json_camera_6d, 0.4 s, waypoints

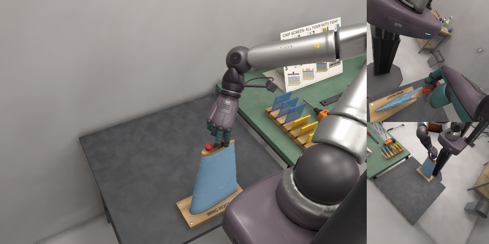R 120 54 907, -4 70 71, -36 66 -66, 11, tips 10 33 124, 25 57 125, 5 61 125, -10 43 55, -22 42 50. Base. Camera 1041, 4 -71 -71
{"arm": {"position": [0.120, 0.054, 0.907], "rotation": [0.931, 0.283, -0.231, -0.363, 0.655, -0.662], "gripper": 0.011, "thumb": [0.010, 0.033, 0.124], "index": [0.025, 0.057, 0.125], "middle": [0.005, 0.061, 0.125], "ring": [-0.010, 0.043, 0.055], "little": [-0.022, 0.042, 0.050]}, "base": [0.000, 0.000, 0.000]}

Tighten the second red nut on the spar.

{"arm": {"position": [0.119, 0.053, 0.906], "rotation": [0.931, 0.284, -0.231, -0.364, 0.656, -0.661], "gripper": 0.026, "thumb": [0.011, 0.022, 0.124], "index": [0.025, 0.069, 0.125], "middle": [0.005, 0.072, 0.126], "ring": [-0.010, 0.043, 0.056], "little": [-0.021, 0.041, 0.051]}, "base": [0.000, 0.000, 0.000]}
